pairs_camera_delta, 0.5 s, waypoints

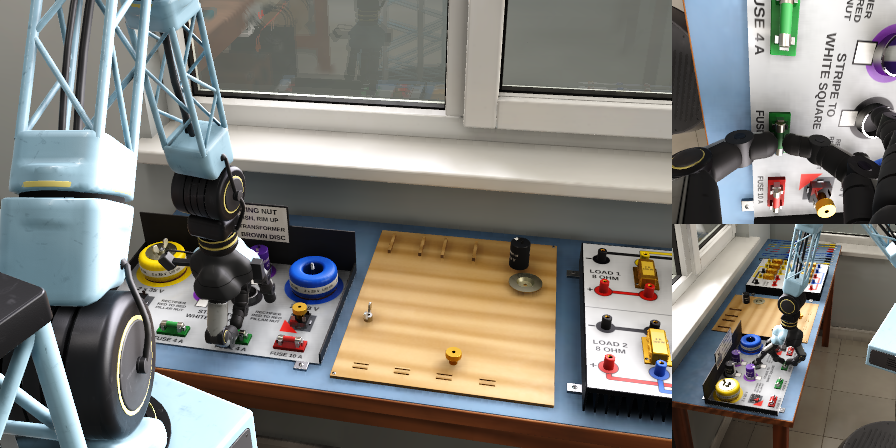R -166 173 1314, 6 80 59, 23 -59 78, 4, tips 0 -18 158, 30 101 173, 0 8 160, -30 95 176. Base. Camera 841, -4 -85 -52

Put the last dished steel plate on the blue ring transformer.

position x=-1 y=-11 z=-8 rotation rx=-0.2 ry=-0.1 rz=-0.1 grip=+20 thumb thumb_x=+0 thumb_y=-7 thumb_z=+0 index index_x=+0 index_y=+19 index_z=-11 middle middle_x=+0 middle_y=+13 middle_z=+0 ring ring_x=+0 ring_y=+21 ring_z=-13 | base forward=+0 left=+0 turn_left=+0.0
